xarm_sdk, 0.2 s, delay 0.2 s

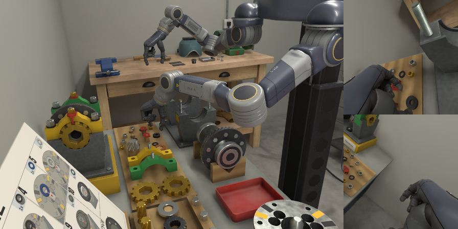R 450 -392 247, 0 0 -100, 100 9 0, 38, tips 15 10 124, 15 83 125, 6 44 74, -10 40 66, -21 39 60. L 523 -123 50, 1 -1 -100, -50 86 -1, 26, tips 15 -18 125, 15 -75 125, 6 -43 74, -10 -40 66, -21 -39 59. Base. Camera 720 835 505, -25 -89 -39, -96 29 -5
right.set_servo_cartesian([450.2, -392.2, 247.5, 179.8, -0.3, 95.3])
right.set_gripper_position(336)
right.move_thumb(15.3, 10.3, 124.4)
right.move_index(15.3, 82.9, 125.2)
right.move_middle(6.2, 43.5, 74.3)
right.move_ring(-9.7, 40.4, 66.4)
right.move_little(-21.3, 39.1, 59.6)
left.set_servo_cartesian([522.8, -122.7, 50.0, -179.1, 0.3, -149.8])
left.set_gripper_position(228)
left.move_thumb(15.2, -18.3, 124.5)
left.move_index(15.4, -74.8, 125.0)
left.move_middle(6.4, -43.2, 74.4)
left.move_ring(-9.8, -39.9, 65.9)
left.move_little(-21.0, -38.7, 59.4)
base.move(0.0, 0.0, 0.0)

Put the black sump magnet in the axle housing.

right.set_servo_cartesian([449.8, -391.6, 248.1, 179.8, -0.2, 95.3])
right.set_gripper_position(337)
right.move_thumb(15.3, 10.6, 124.4)
right.move_index(15.3, 83.1, 125.2)
right.move_middle(6.2, 43.5, 74.4)
right.move_little(-21.1, 39.1, 59.7)
left.set_servo_cartesian([522.8, -122.1, 47.1, -179.2, 0.3, -149.8])
left.set_gripper_position(231)
left.move_thumb(15.3, -18.3, 124.5)
left.move_middle(6.3, -43.1, 74.4)
left.move_ring(-9.8, -40.0, 65.6)
left.move_little(-20.7, -38.7, 59.4)
